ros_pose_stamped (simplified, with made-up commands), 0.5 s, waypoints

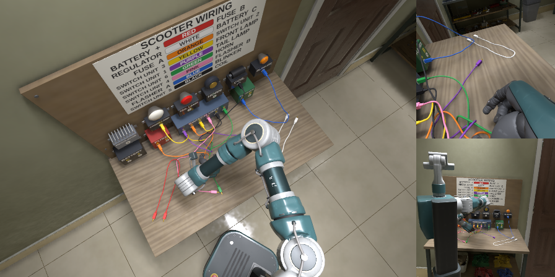R 436 -376 75, 44 -53 -72, -85 -51 -15, 22, tips 15 21 124, 15 73 125, 7 44 74, -10 40 66, -22 39 59. Base. Camera 289 -116 1127, 17 -29 -94, -87 -49 0
pose: {position: {x: 0.4360, y: -0.3759, z: 0.0748}, orientation: {x: 0.793, y: -0.481, z: 0.353, w: 0.122}}
gripper: {position: 0.0221}
thumb: {thumb_x: 0.0152, thumb_y: 0.0210, thumb_z: 0.1243}
index: {index_x: 0.0149, index_y: 0.0727, index_z: 0.1250}
middle: {middle_x: 0.0066, middle_y: 0.0436, middle_z: 0.0739}
ring: {ring_x: -0.0097, ring_y: 0.0401, ring_z: 0.0659}
little: {little_x: -0.0216, little_y: 0.0392, little_z: 0.0593}
base: {forward: 0.0000, left: 0.0000, turn_left: 0.000}

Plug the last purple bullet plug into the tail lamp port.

pose: {position: {x: 0.3142, y: -0.4501, z: 0.0794}, orientation: {x: 0.587, y: -0.714, z: 0.264, w: 0.274}}
gripper: {position: 0.0224}
thumb: {thumb_x: 0.0151, thumb_y: 0.0209, thumb_z: 0.1246}
index: {index_x: 0.0150, index_y: 0.0733, index_z: 0.1258}
middle: {middle_x: 0.0066, middle_y: 0.0435, middle_z: 0.0733}
ring: {ring_x: -0.0097, ring_y: 0.0401, ring_z: 0.0657}
little: {little_x: -0.0210, little_y: 0.0391, little_z: 0.0589}
base: {forward: 0.0002, left: -0.0001, turn_left: 0.001}
